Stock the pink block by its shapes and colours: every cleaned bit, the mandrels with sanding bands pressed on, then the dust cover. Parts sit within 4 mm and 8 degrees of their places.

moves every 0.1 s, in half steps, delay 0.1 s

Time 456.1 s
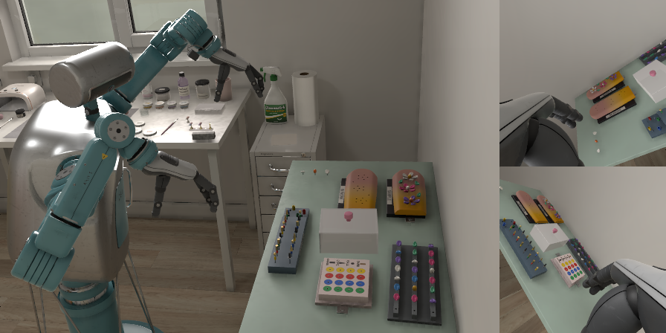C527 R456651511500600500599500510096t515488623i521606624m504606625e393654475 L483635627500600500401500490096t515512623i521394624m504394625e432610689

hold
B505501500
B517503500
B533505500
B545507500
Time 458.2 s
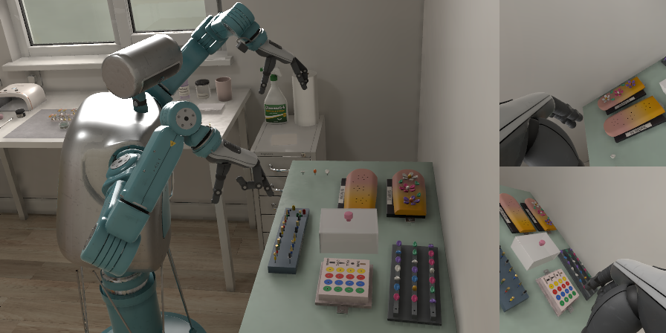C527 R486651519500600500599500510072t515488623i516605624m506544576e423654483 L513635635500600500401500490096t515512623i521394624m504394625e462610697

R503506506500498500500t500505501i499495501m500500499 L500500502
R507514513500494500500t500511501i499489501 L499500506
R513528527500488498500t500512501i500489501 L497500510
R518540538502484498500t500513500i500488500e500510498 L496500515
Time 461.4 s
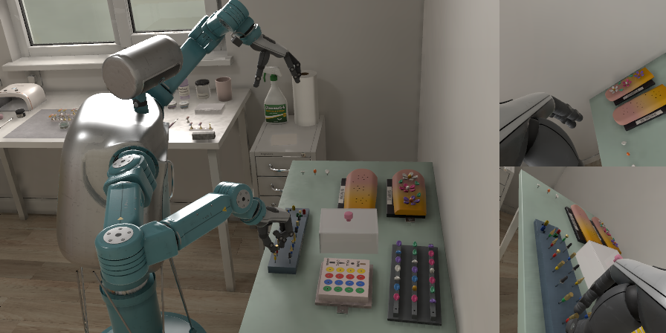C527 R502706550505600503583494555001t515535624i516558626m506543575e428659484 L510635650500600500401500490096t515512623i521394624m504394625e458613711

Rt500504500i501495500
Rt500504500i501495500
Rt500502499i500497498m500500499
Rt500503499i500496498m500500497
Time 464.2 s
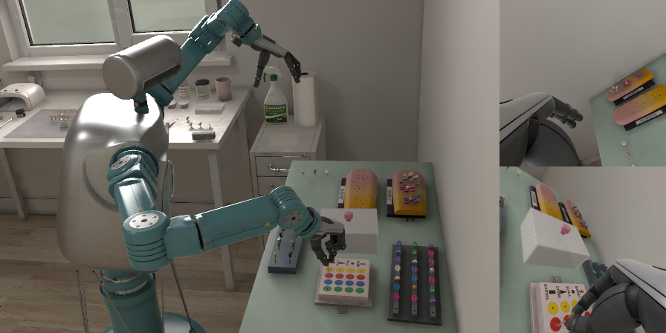C527 R530699523505600503583494555000t515538624i517554626m506544570e441654487 L510635650500600500401500490096t515512623i521394624m504394625e458613711

hold
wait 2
R500502504
R501506506
R502506504
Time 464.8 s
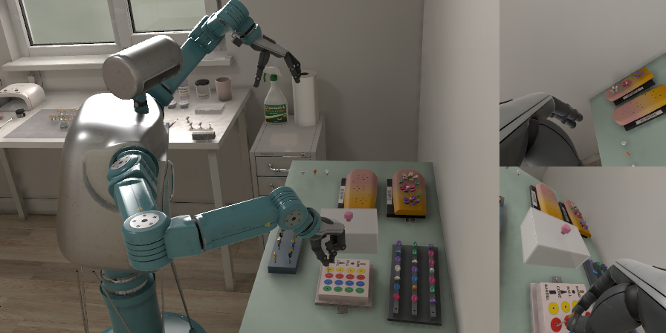C527 R531700524505600503583494555000t515538624i517554626m506544570e441654487 L510635650500600500401500490096t515512623i521394624m504394625e458613711

R502506502e502494500
R502504500e502494500
R502504500e502496500
R502506500e502498498
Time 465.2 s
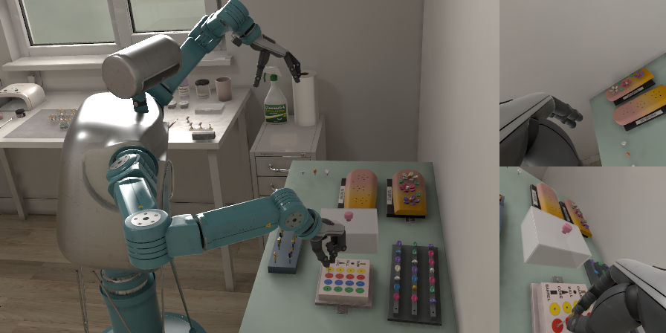C527 R531701524505600503583494555000t515538624i517554626m506544570e442653487 L510635650500600500401500490096t515512623i521394624m504394625e458612711

R502504500
hold
hold
hold
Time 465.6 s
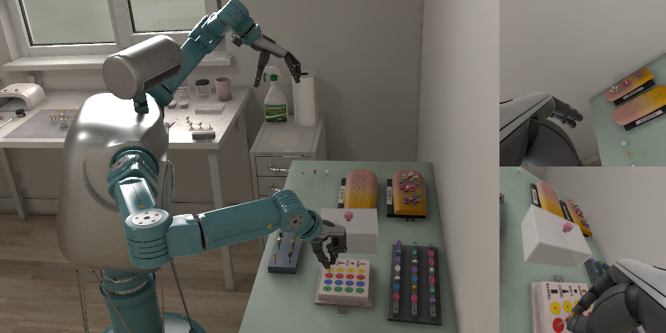C527 R531702524505600503583494555000t515538624i517554626m506544570e442653487 L510635650500600500401500490096t515512623i521394624m504394625e458613711

R500506500
R498512502
R498512502
R498510500t501503499i500497499m500500499
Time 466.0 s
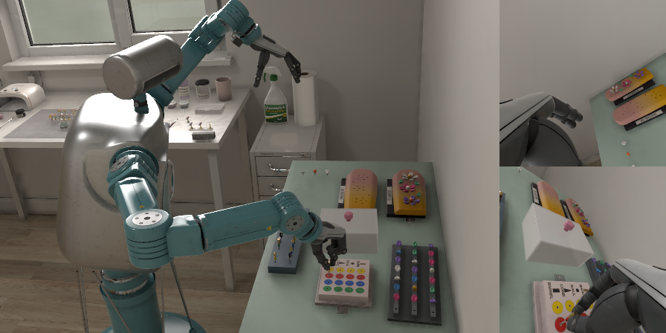C527 R531703524505600503583494555000t515538624i517554626m506544570e442653487 L510635650500600500401500490096t515512623i521394624m504394625e458613711

R500508500t500501500i500499500
Rt500499500i500501500m500500501
Rt500499500i500501500m500500501
Rt500498500i500502500
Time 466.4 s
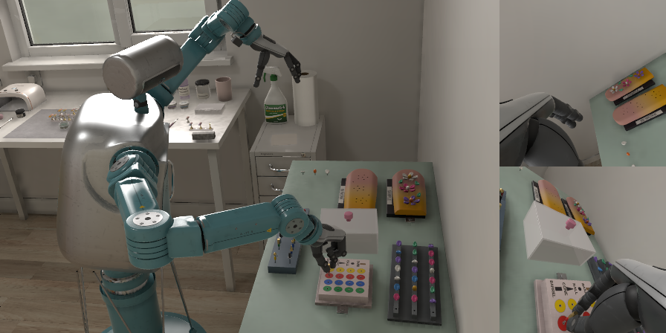C527 R531705524505600503583494555000t515536625i516555626m506544569e442653487 L510635650500600500401500490096t515512623i521394624m504394625e458613711

Rt500497500i500503500
Rt500495500i499506500
Rt500497500m500500502
R500494500i499503500
